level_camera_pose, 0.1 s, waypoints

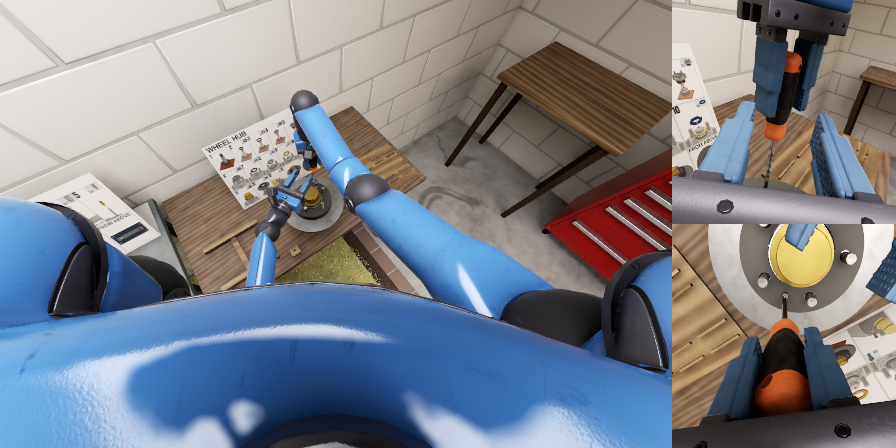R -82 647 527, 1 100 -2, -97 1 -23, 33. L -115 638 456, 42 1 91, 91 0 -42, 46. Base. Camera 917, 0 92 40, 100 0 0
R479662382501600498403501477033 L471660364542501591591500458046 B500500500

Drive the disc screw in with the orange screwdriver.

R479662382502600499426500433000 L471659364
